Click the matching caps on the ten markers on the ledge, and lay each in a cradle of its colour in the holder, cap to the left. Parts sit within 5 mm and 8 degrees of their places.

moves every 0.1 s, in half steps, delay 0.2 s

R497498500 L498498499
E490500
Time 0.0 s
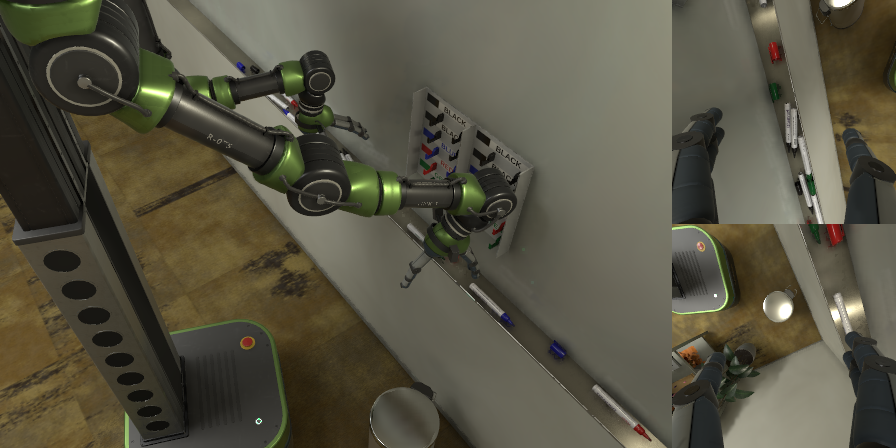C548 R544750439500600500598500521126t500425646i512574647m488574647e482664426 L492750541547588510414548482126t500575645i512426647m488426647e396691520

E465502
E435503
E413504
R497498498 E411504
E431503
hold
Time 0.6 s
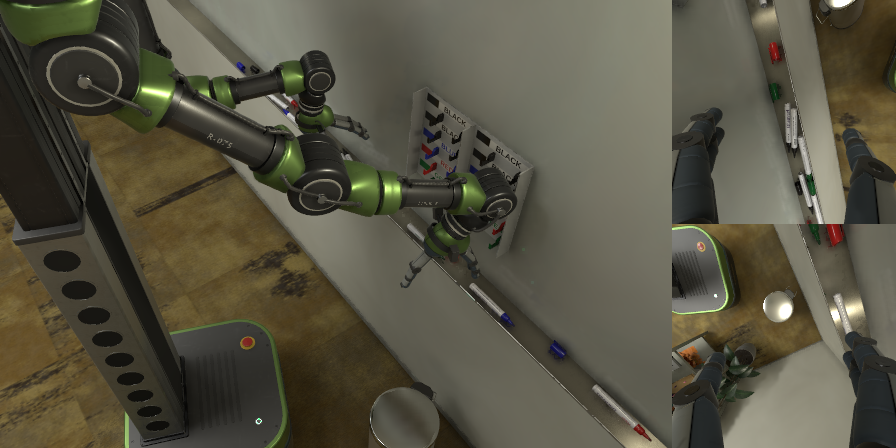C548 R544750439500600500598500521126t500425646i512574647m488574647e482663426 L492750541547588510414548482126t500575645i512426647m488426647e396691520

hold
hold
hold
hold
hold
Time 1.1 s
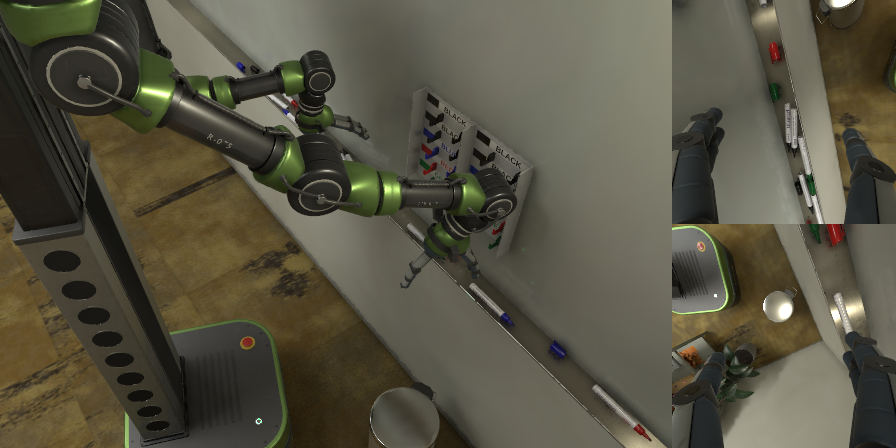C548 R544750439500600500598500521126t500425646i512574647m488574647e482663426 L492750541547588510414548482126t500575645i512426647m488426647e396691520

R496502499501500496500 L498500500500500498500
R491530502505500479500 L498506498503500486500
R483564502512500458500 L497512493508500475500
R470580504514500438500 L496514489510500463500
R461572501515500425500 L493510486512500456500
R451544501514500419500 L491504486511500453500
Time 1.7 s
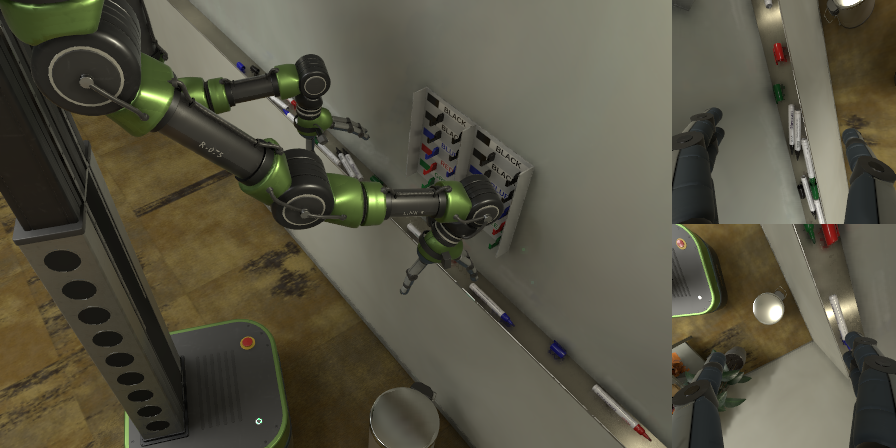C548 R543759440518598504596481520126t500425646i512574647m488574647e468675423 L493752540556582513420557483126t500575645i512426647m488426647e390691519

R441510499516500418500 L489498487511500453500
R433476495518500420500 L489492487510500457500
R428448494517500424500 L488488489507500461500
R430430492517500434500 L488488489505500468500
R436424492515498444500 L492488492503502478500
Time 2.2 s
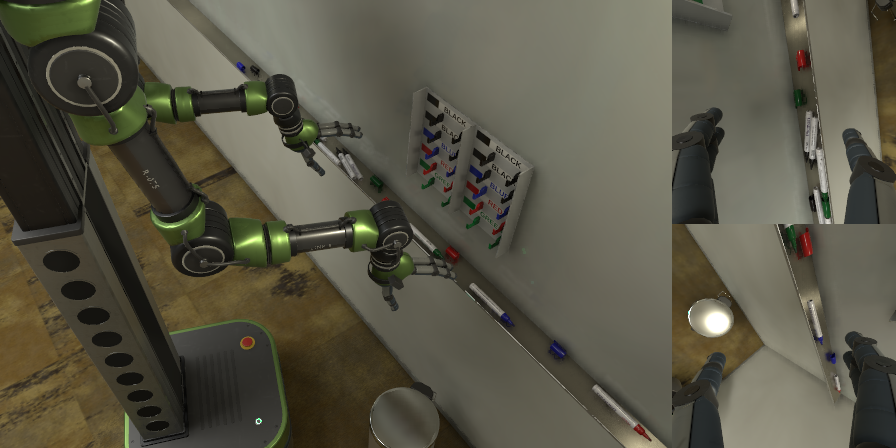C548 R532760440568572514571431515126t500425646i512574647m488574647e425691414 L491751537579559518442581488126t500575645i512426647m488426647e374689517

R455438492511498459500 L493492494503502486500
R475464494
R490484498
hold
hold
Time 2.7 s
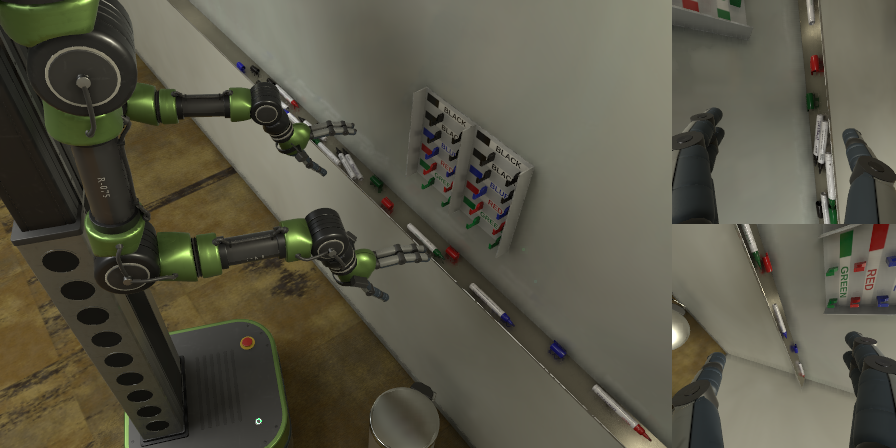C548 R524749439585550518549413511126t500425646i512574647m488574647e404690408 L490749536585550518451587490126t500575645i512426647m488426647e368687516

hold
R498500500
hold
R498500500 L496498499
R496500499
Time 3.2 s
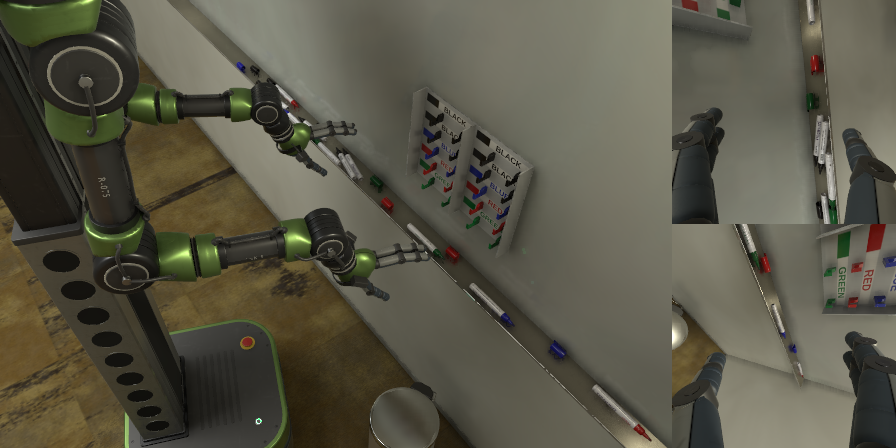C548 R524749439585550518549413511126t500425646i512574647m488574647e403690408 L490749536585550518451587490126t500575645i512426647m488426647e368687516

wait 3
R498500500 L498500500
R498508500e500510500 L498508500e500508500
R498522500e500524500 L498522500e500524500
R500540500e500540500 L498540500e500540500
R500556500e500550500 L498556500e500550500
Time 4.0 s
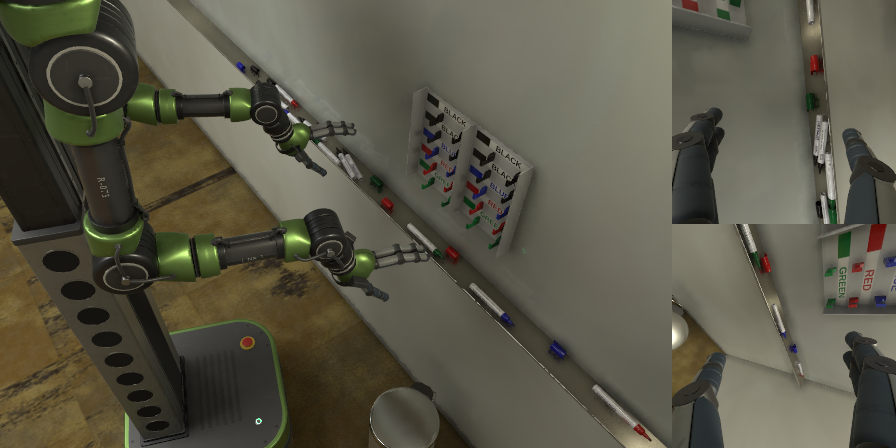C548 R524750439585550518549414511126t500425646i512574647m488574647e403691408 L490750536585550518451587490126t500575645i512426647m488426647e368689516

R500562500e502554500 L498562500e502554500
R498562500e500554500 L498562500e502554500
R498556500e500554500 L498556500e500554500
R498554500e500554500 L498554500e500554500
R498550500e498554500 L498550500e500554500
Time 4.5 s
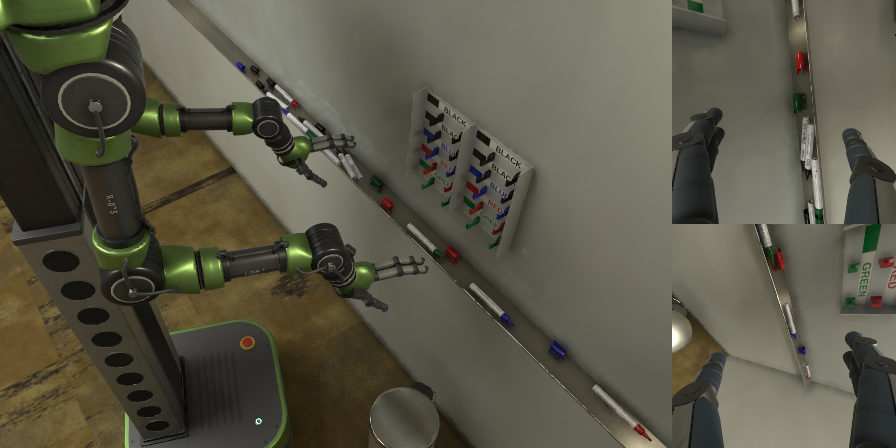C548 R524762439584550518549414511126t500425646i512574647m488574647e404702408 L490762536585550518451587490126t500575645i512426647m488426647e368699516

R498552500e498554500 L498550500e500554500
R498550500e498554500 L498550500e500554500
R498548500e498554500 L498548500e500554500
R498538500e496552499 L500538500e498552500
Re498536500 L500522500
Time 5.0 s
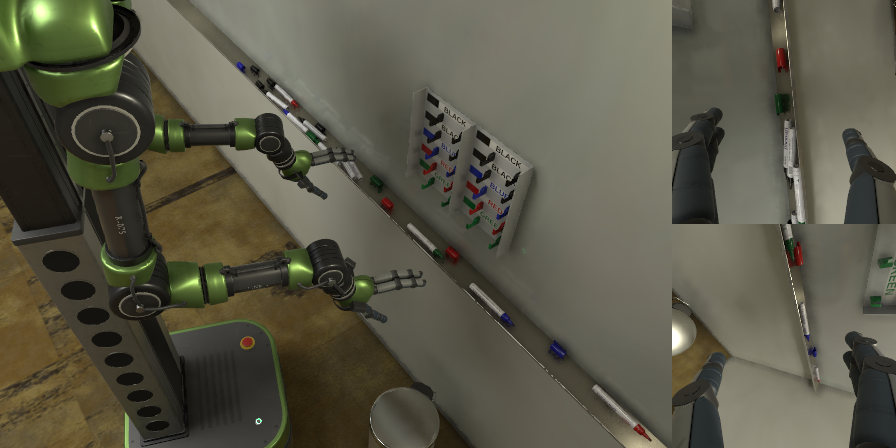C548 R524773439585550518549414511126t500425646i512574647m488574647e404713408 L490773536585550518451587490126t500575645i512426647m488426647e368711516

hold
hold
R498502500
hold
hold
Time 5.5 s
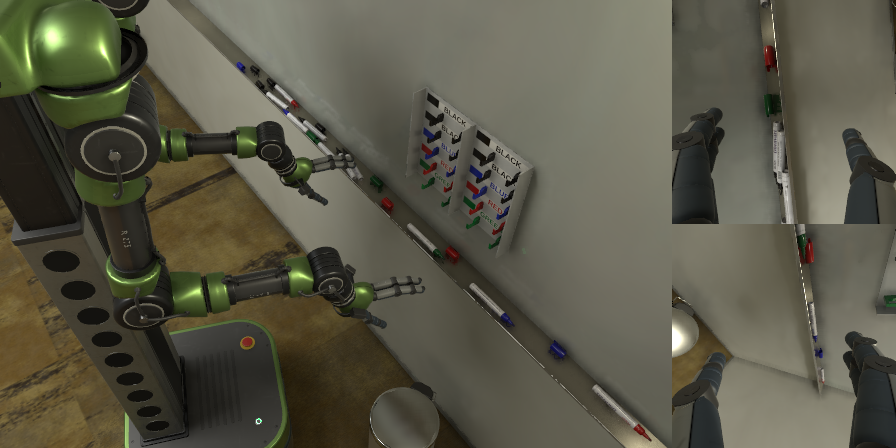C548 R524777439585550518549414511126t500425646i512574647m488574647e403718408 L490777536585550518451587490126t500575645i512426647m488426647e368715516

hold
B501498503
B502492514
L498500498 B505482531
R501500496 B509472548
B512464560
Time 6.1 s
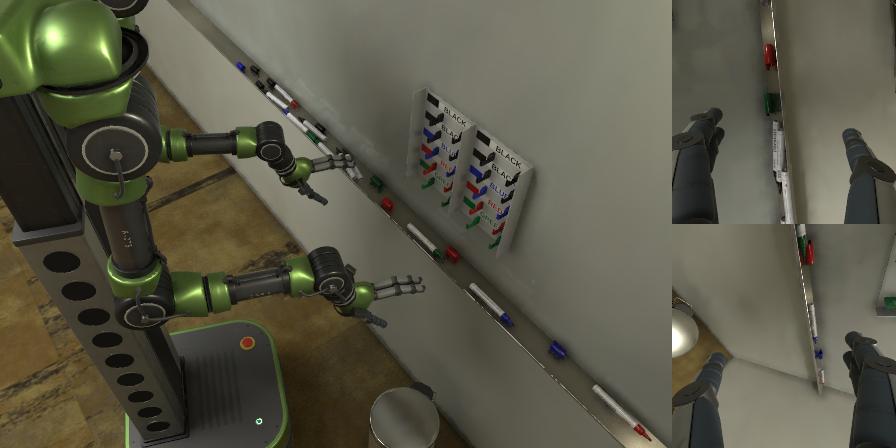C548 R525777441584550520549413512126t500425646i512574647m488574647e407718406 L489777538584550520451587488126t500575645i512426647m488426647e368715512

B514460568
B514458572
B514460570
B512464563
B510471551
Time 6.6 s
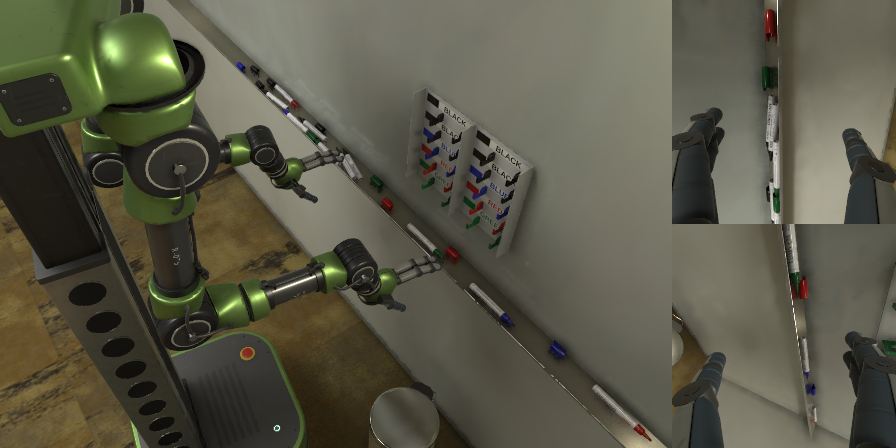C548 R539777457576550541544414523126t500425646i512574647m488574647e431718395 L480777542577550541456587477126t500575645i512426647m488426647e368715489

B507480536
B504490518
hold
hold
hold
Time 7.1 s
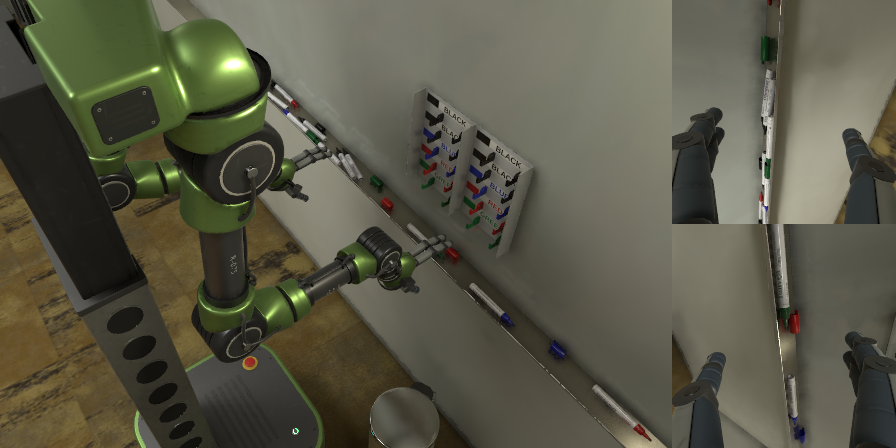C548 R544777466571550549542414528126t500425646i512574647m488574647e444718392 L476777544571550549458587472126t500575645i512426647m488426647e370715479

hold
hold
R512498479499500502500t500501500i500499500m500499500 L494494513499500502500t500498500i500502500m500502500
R524494463498500503500t500510500i500490500m500490500 L484492530498500503500t500490500i500510500m500510500
R531490449497500505500t500512500i500488500m500488500 L475488543497500505500t500488500i500512500m500512500
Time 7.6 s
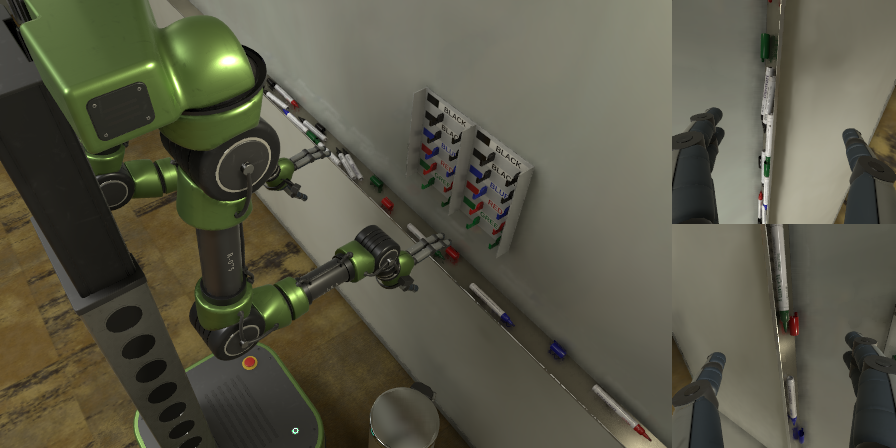C548 R543777466571550549541414528126t500425646i512574647m488574647e443718392 L475777544572550549458587472126t500575645i512426647m488426647e370715479

R533488445t500511500i500489500m500489500 L472486547497500505500t500489500i500511500m500511500
R535490444497500505500t500510499i500490499m500490499 L475486546497500505500t500489500i500511500m500511500
R536490442497502505500t500511500i500489500m500489500 L475488546497500505500t500489500i500511500m500511500
R537492443497502505500t500511500i500489500m500489500 L477488547497500505500t500489500i500511500m500511500
R538492446497502505500t500512500i500489500m500489500 L478490548495500507500t500489500i500511500m500511500
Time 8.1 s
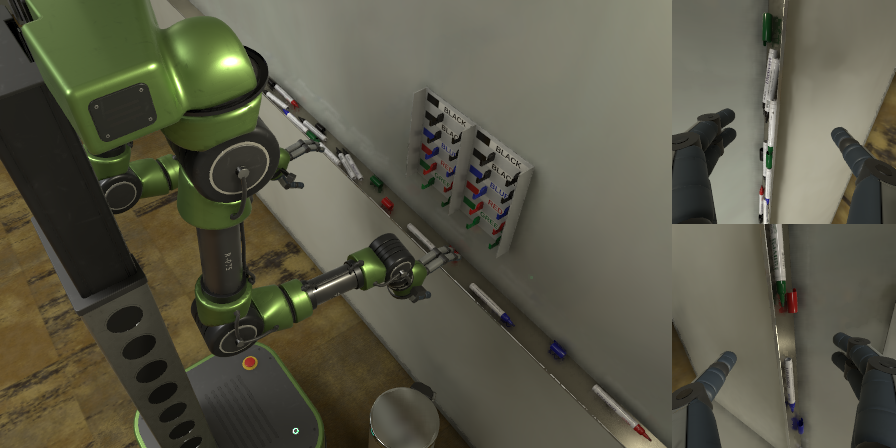C548 R550775456569554548544416530099t500441646i512557647m488557647e443718395 L471775553570554547456584470099t500559646i512443647m488443647e375716477

R539494447495500507500t500509500i500493500m500493500 L478492548497500508500t500489500i500511500m500511500
R539496447494500508500t500501500i500498500m500498500 L480492549496498509500t500489500i500511500m500511500
R539496447493500507500t500507500i500494500m500494500 L480494549494498508500t500489500i500511500m500511500
R539496447493502507500t500521497i500483499m500483499 L482492551494498508500t500489500i500512500m500512500
R541496448494502508500t500505500i500496500m500496500 L482494551494500508500t500488500i500512500m500512500
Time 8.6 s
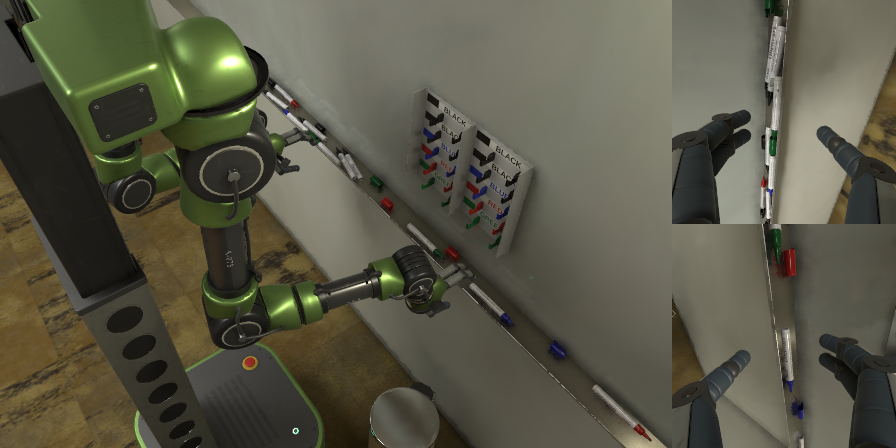C548 R558774444567558546548419533076t500453646i512546647m488546647e448719399 L466773563567558545451581468066t500542646i512459647m488459647e382717479

R542498447494502508500t500494500i500504500m500504500 L482494551494500508500t500488500i500512500m500512500
R544498448494500508500t500488501 L482496551493500510500t500495499i500504499m500504499
R543498449494500508500i500505500m500505500 L484498550493500510500t500483494i500514496m500514496
R543500449493500510500 L486498551495500511500t500496499i500503499m500503499
R544500451493500510500 L486500551493500510500t500484495i500512497m500512497
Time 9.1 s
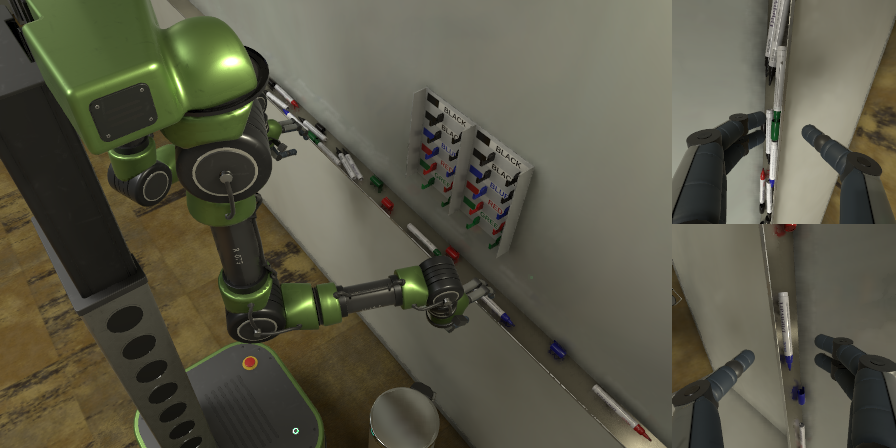C548 R568774432563564544553424536072t500455646i512544647m488544647e457719401 L463772575563565542446576464033t500525645i512475646m488475646e389719486

R544502451490500510500 L485498553493500510500t500504503i500498502m500498502
R544502451490502510500 L485498553492500511500t500493498i500506499m500506499
R545502453492502511500 L488500552494500513500t500508503i500496502m500496502
R546502452493502510500 L488502552494500513500
R547504454492500511500 L490504552492500511500
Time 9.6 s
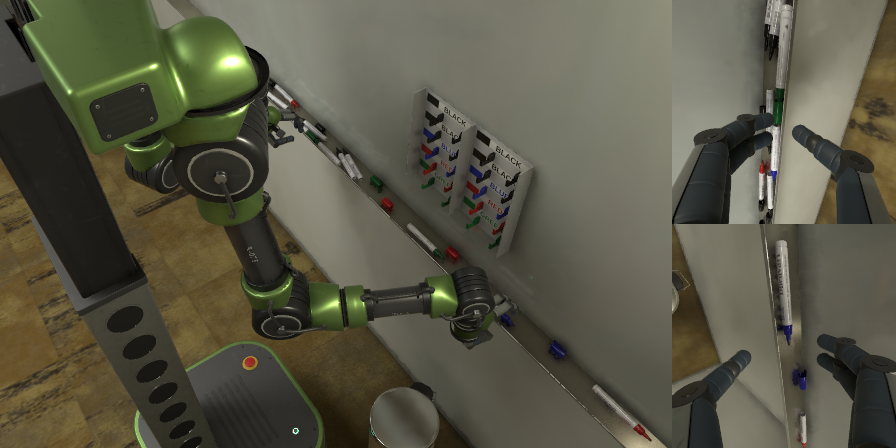C548 R577775422558571539559430540072t500454646i512544647m488544647e469718402 L460772586558572539440569460018t500517643i512482645m488482645e395719497

R549506454492500511500 L490504552491498513500
R548506456491500513500 L492504553491498513500
R548506456491500513500 L493504551491500513500
R546506459491500513500 L494504547492500511500
R544506462492500511500 L493504541493500510500
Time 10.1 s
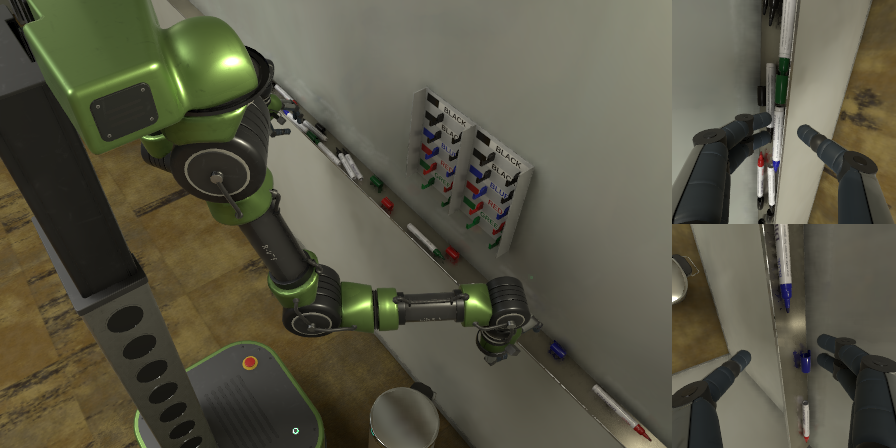C548 R586776413552578536564437543073t500454646i512544647m488544647e484714401 L459774596551578535435562456028t500523645i512478646m488478646e401717509

R537506468491502509500 L493504531494500508500
R531504473493502507500 L493502524495500507500
R522502479 L496500517
R515500486498500503500 L496500512499500504500
R506500492
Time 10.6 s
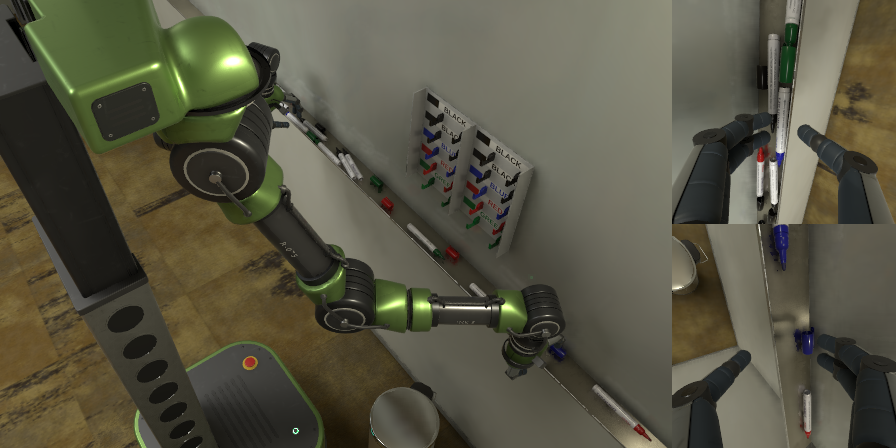C548 R595778406546583531569444546073t500454646i512544647m488544647e496709399 L458775603546583531431556454028t500524645i512478646m488478646e405714518

hold
hold
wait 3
R497498500
hold
hold
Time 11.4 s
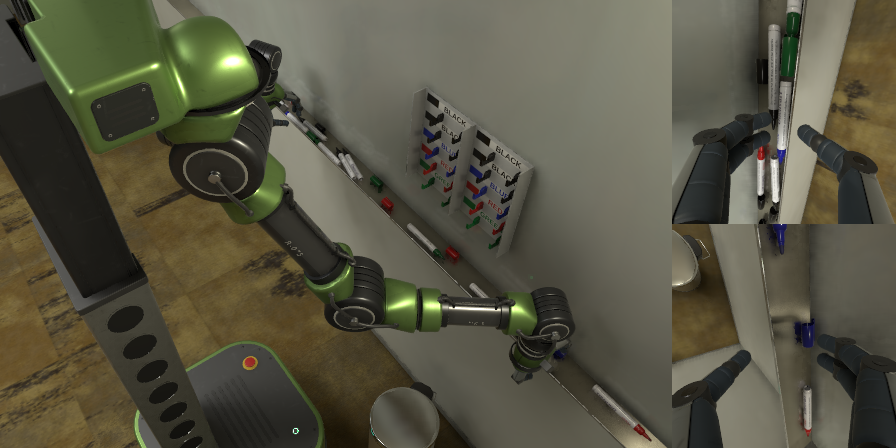C548 R596778405545584531570445547073t500454646i512544647m488544647e498709399 L458775605545584531430554454028t500524645i512478646m488478646e406714519

R485514494499500502500
R474532489498500503500
R475540487
R491536496
R513528509
R529522521
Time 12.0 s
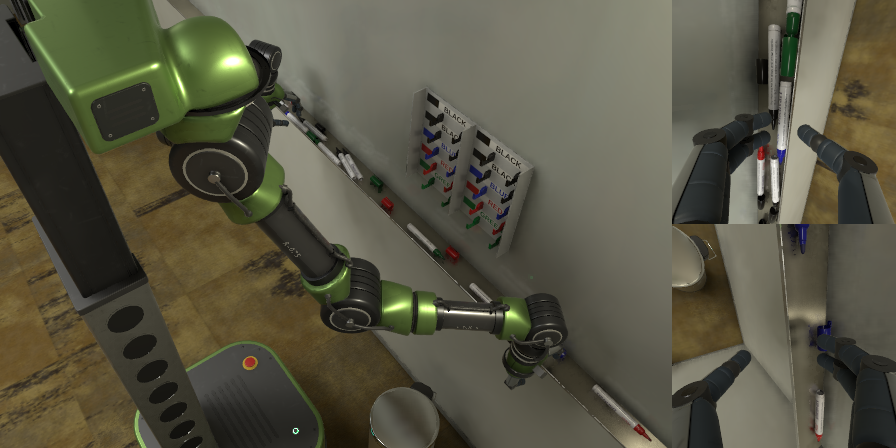C548 R593785403544585530570447547073t500454646i512544647m488544647e496709399 L457775605545584531430554454028t500524645i512478646m488478646e406714519

R539516528
R533514523
R499514502
R470520479i500507501m500507501
R466522476498500503500i500508501m500508501 L504500501
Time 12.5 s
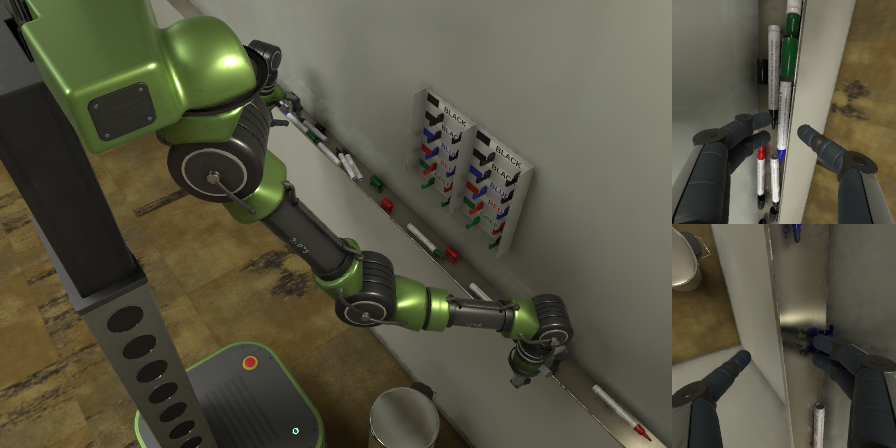C548 R597787406545584530570446547069t500454646i512541646m488541646e503706400 L457775604545584531430555454028t500524645i512478646m488478646e406714519

R475510483i500503500
Rm500499500
Ri500497500
Ri500496500m500496500
Ri500496500m500496500
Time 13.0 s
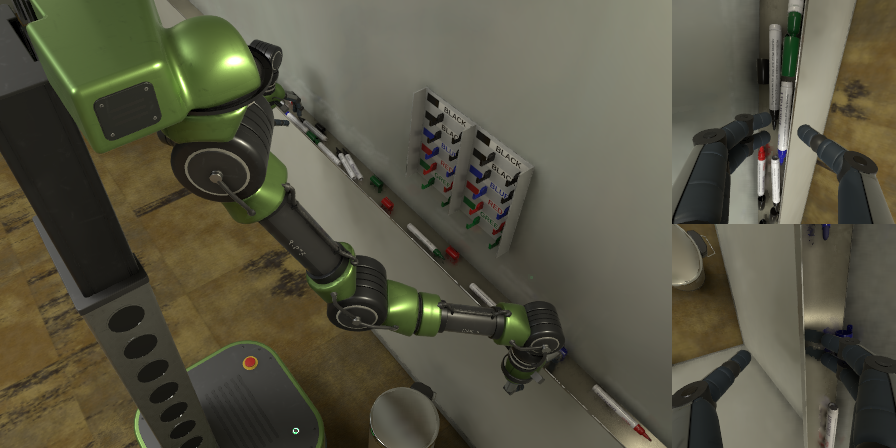C548 R593790404544585530570447547076t500454646i512548647m488548647e498708399 L458775605545584531430554454028t500524645i512478646m488478646e406714519

Ri500496500m500495500
R498500499i500496500
R498494499i500495500m500495500
R498484496m500495500
R499472494
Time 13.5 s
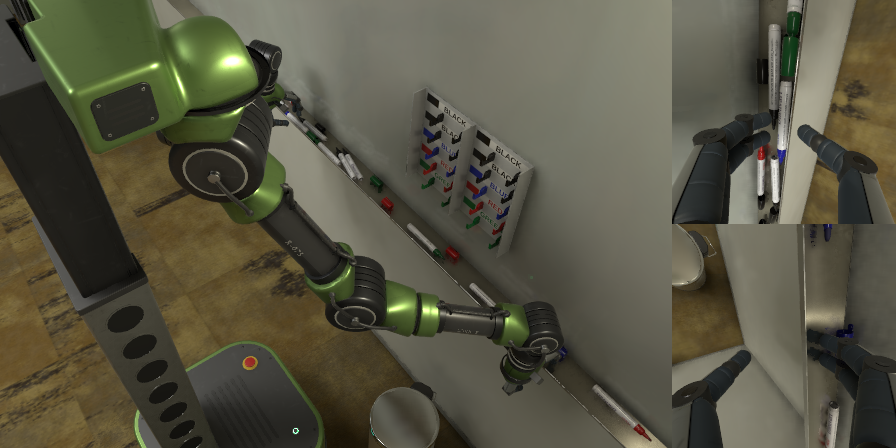C548 R593789404544585530570447547073t500454646i512545646m488545647e498708399 L458775605545584531430554454028t500524645i512478646m488478646e406714519

R499460494i500498500m500498500
R504452501i500501500m500501500
R513446509501500498500i500502500m500502500
R518452513502500497500
R515468510
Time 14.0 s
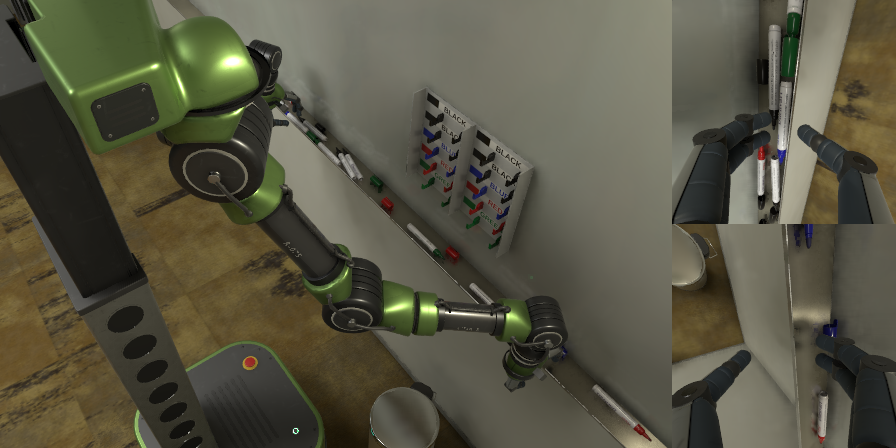C548 R594782403544585530570447547071t500454646i512543646m488543647e497709399 L458775605545584531430554454028t500524645i512478646m488478646e406714519

Rm500501500
hold
hold
hold
R514516508
R528532512499500502500
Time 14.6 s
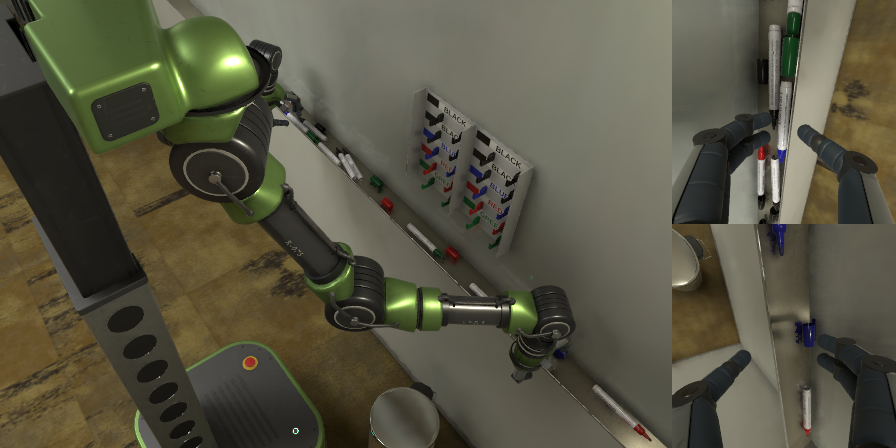C548 R596778405545584530570446547072t500454646i512544646m488544647e498709399 L458775605545584531430554454028t500524645i512478646m488478646e406714519

R531538515
R522532510
R508522506
R499514502
R492508501
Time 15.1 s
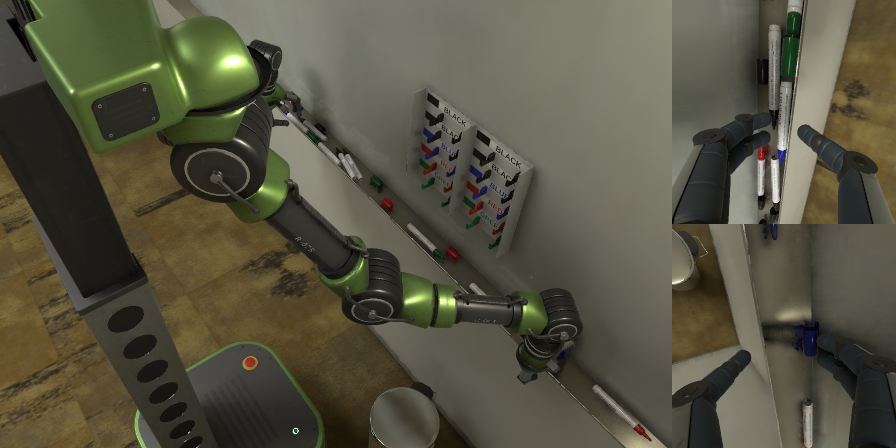C548 R601785407544585530570447547072t500454646i512544646m488544647e505704400 L458775605545584531430554454028t500524645i512478646m488478646e406714519

R485508504
R481506506
R479506505
R478504504
R474506502i500497501m500497501
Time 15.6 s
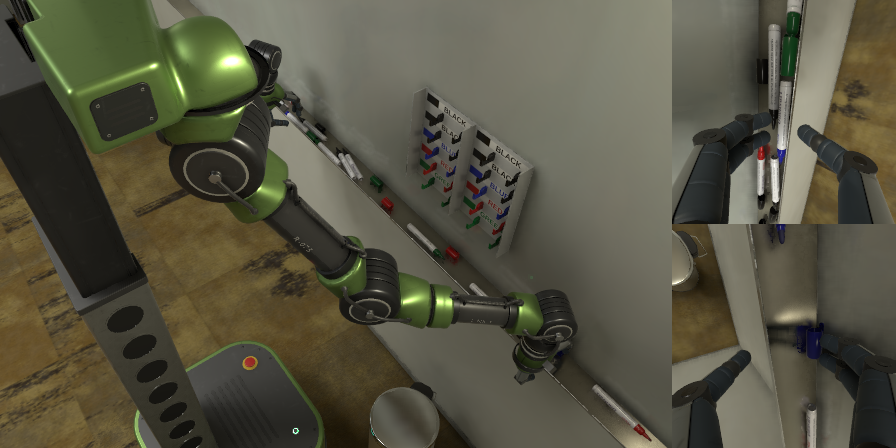C548 R599785408545584530570446547075t500454646i512547646m488546646e503706400 L458775605545584531430554454028t500524645i512478646m488478646e406714519

R473504500i500496501
R474504499i500495501
R480496498i500494501m500495500
R488486496i500493500m500494500
R495480497
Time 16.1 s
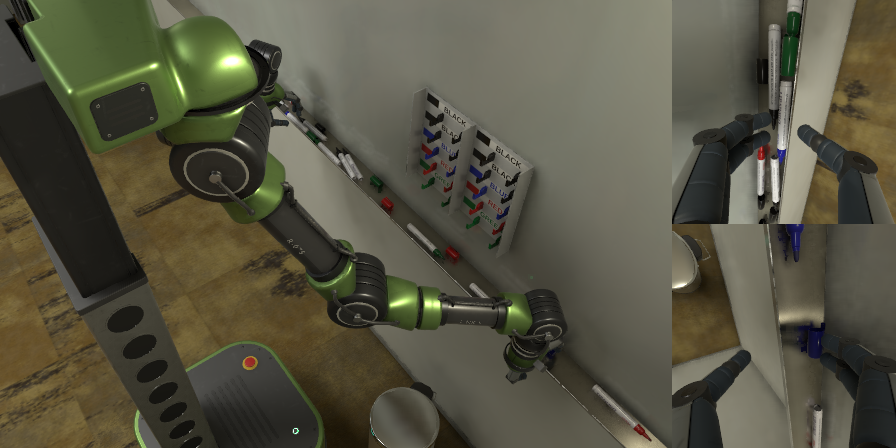C548 R595785408545584530570446547075t500454646i512547647m488547647e498708400 L458775605545584531430554454028t500524645i512478646m488478646e406714519

R500478497i500495500m500496500
R502482497i500499500m500501500
R501486498i500502500
R501492498i500503500
Ri500503500m500502500
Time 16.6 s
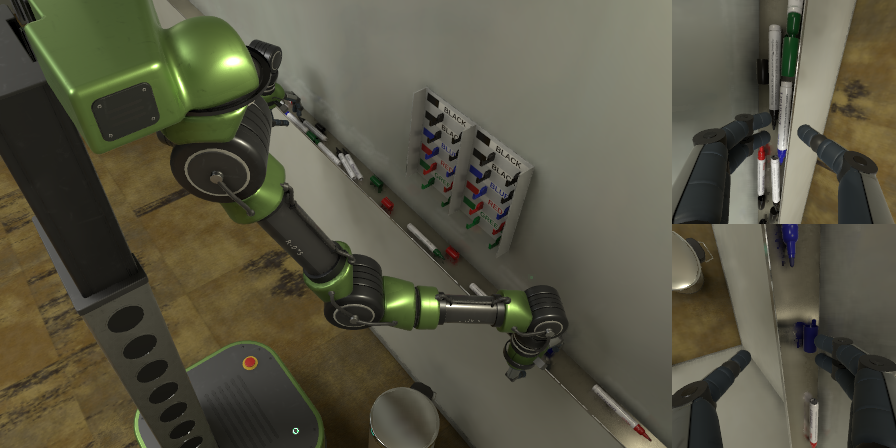C548 R594782408544585530570447547071t500454646i512542647m488543647e497709400 L458775605545584531430554454028t500524645i512478646m488478646e406714519

hold
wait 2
R508502513 L498500499497500500500
R514508525 L499502502
R516516526 L499504502498500503500
R512522518 L500504503497500505500
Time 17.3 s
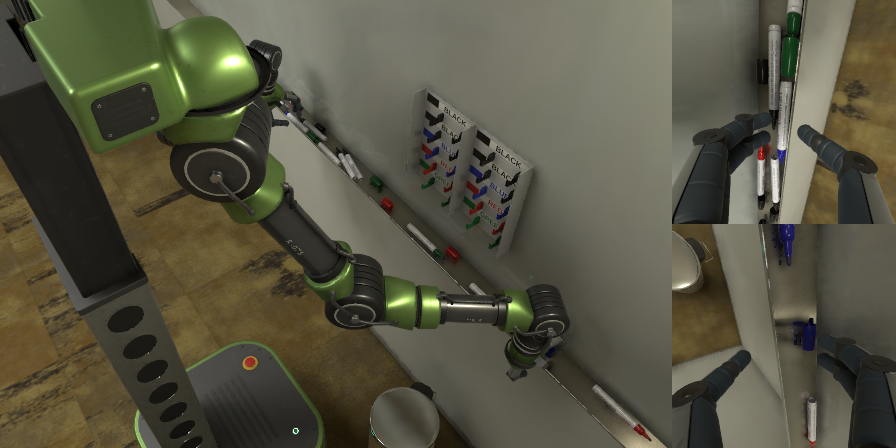C548 R596782409544585530570447547073t500454646i512544647m488544647e499708401 L458775605545584530430554453028t500524645i512478646m488478646e406714519

R507526507 L502502501497500505500
R502526501t500504500i500496500m500496500 L500502503497500505500
R498514499t500505500i500495500m500495500 L499504502497500505500
R497500498499500502500 L499504502497500505500
R495490497t500505500i500495500m500495500 L499504502497500505500
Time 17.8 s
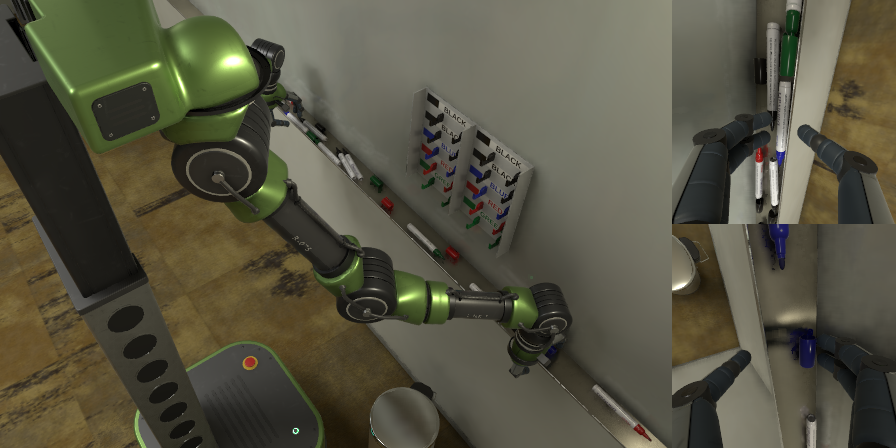C548 R598787412544585530570447547070t500456646i512543647m488543647e503706402 L458776605542586528428551452028t500524645i512478646m488478646e408713522

R495490497498500503500t500505500i500495500m500495500 L500504503497500505500
R495492497t500505500i500495500m500495500 L502508504492500511500
R495492497498500503500t500505500i500495500m500495500 L504514508487500515500
R497492498t500505500i500495500m500495500 L505522506
R496492499t500505500i500495500m500495500 L507526507494500508500
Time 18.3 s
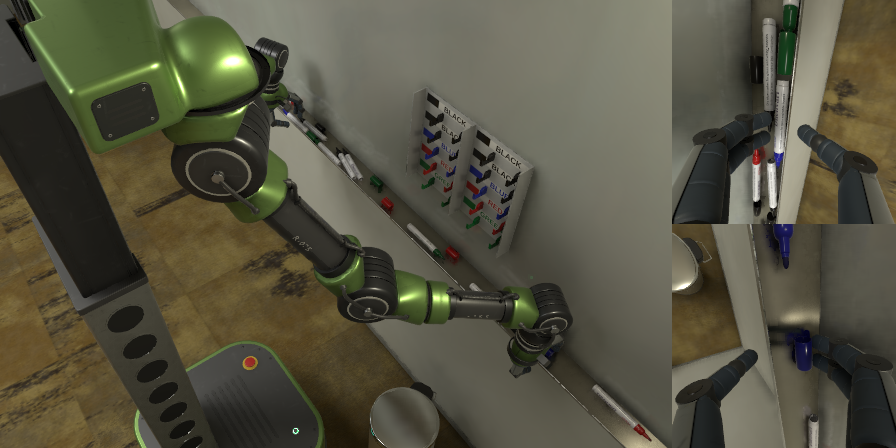C548 R597786411543586529571448548055t500463646i512536647m488536647e503706402 L458778606537589525426545450028t500524645i512478646m488478646e410711526

R496492499499500502500t500505500i500495500m500495500 L507526505
R492492497498500503500t500505500i500494500m500494500 L507520505
R495492497t500506500i500494500m500494500 L507516505
R495492497t500506500i500494500m500494500 L505512503t500496500i500504500m500504500
R497492498499500502500t500506500i500494500m500494500 L505512503t500495500i500500501m500501500
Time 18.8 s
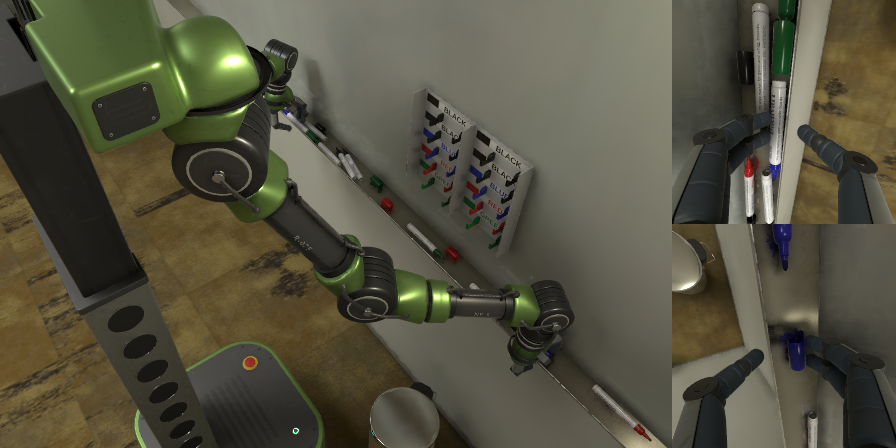C548 R596785411541587528572451548041t500471646i512528647m488529647e502706402 L460783607533592522424539449029t500524645i512478646m488478646e414708530

R495494497498500503500t500506500i500494500m500494500 L507508505t500495500i500499500m500499500
R497492498t500506500i500494500m500494500 L507504505t500495500i500498500m500498500
R497494498t500501500i500494500m500494500 L507500505t500495500
R497494498499500502500i500494500m500494500 L503498502t500498500
Rt500500499i500494500m500494500 Lt500497499i500503500m500503500
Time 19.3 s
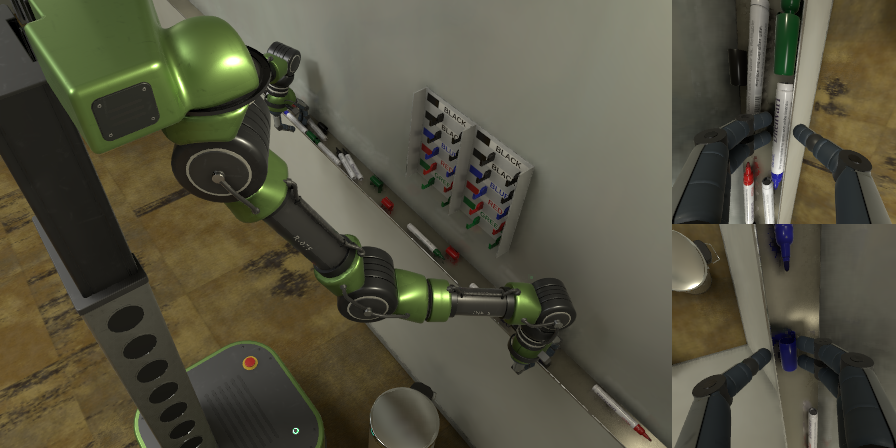C548 R596784410539588527573452549025t500478646i512520647m488520647e502706402 L461785608533592522424539449023t500518646i512478647m488478646e415707532

Ri500494500m500494500 L500498500t500494497i500505499m500505499
R497500500i500494500m500494500 Lt500491496i500507498m500507498
R497502500t500503499i500498499m500498499
Rt500507498i500496498m500496498 L498498499t500491497i500506499
R497500498t500510497i500494497m500494497 L498496499i500505499
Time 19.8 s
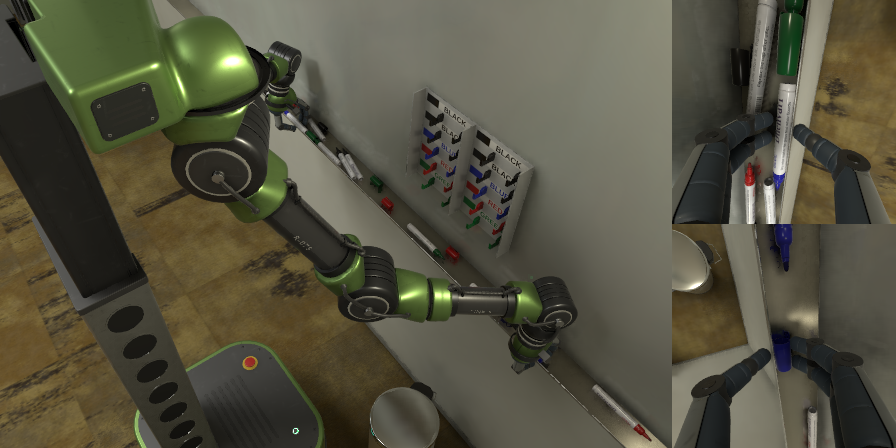C548 R596783410539588526573453549020t500477646i512514648m488514648e503706402 L462785608533592522424539449020t500518645i512481646m488481646e415707532

R497494498i500493497m500493497 L498492499
R497490498 L498488499
R497486498 L497484500t500491497m500503500
R497484498i500493497 L499482502
R497484498 L500480500
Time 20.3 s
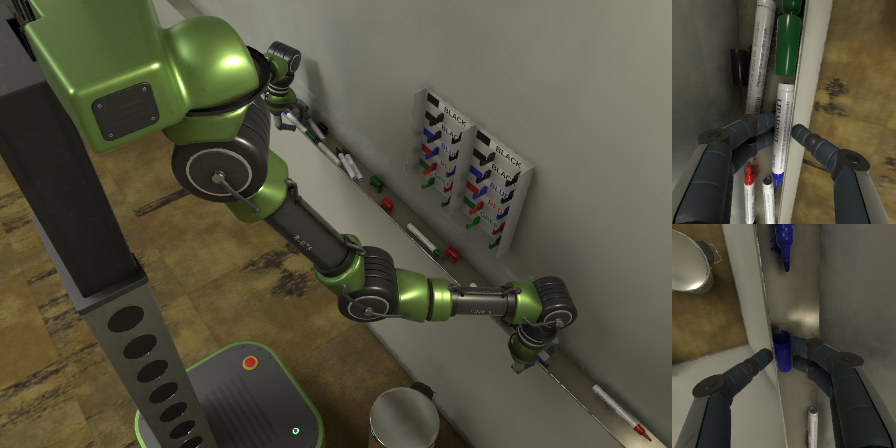C548 R596783410539588526573453549018t500479645i512514647m488514647e502706402 L461784608533592521424539449016t500516645i512484645m488484645e415707531

R498486499501500498500m500493497 L503482500501500498500m500503499
R500490500 Lt500492497i500503499m500503499
Rt500502500i500497499m500497499 Li500503499m500503499
Rt500503500i500496499m500497499 Lt500493498
Rt500504499m500496499 Lt500494498
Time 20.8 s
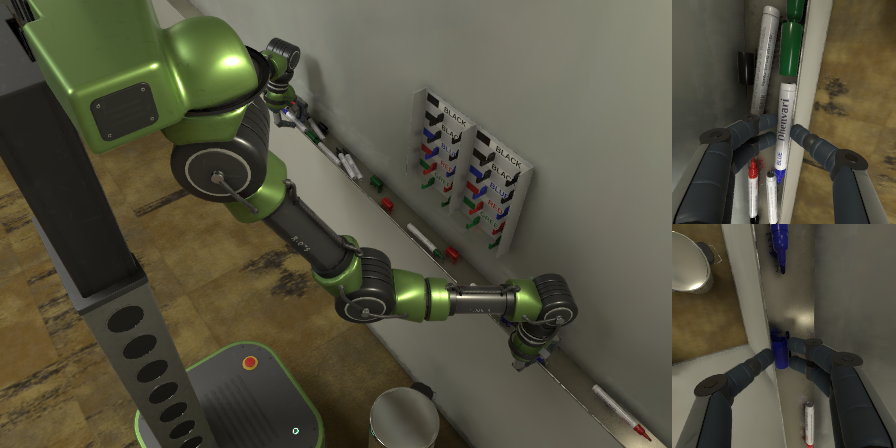C548 R595781410539588527573453549013t500481644i512512646m488512646e502706402 L461781608533592522424539449012t500514644i512485645m488485645e414708531

Rt500506499 L498500499500500500500t500493498
R498500499t500506498
hold
Ri500495498 Lt500494498i500504499m500504499
Rm500495498
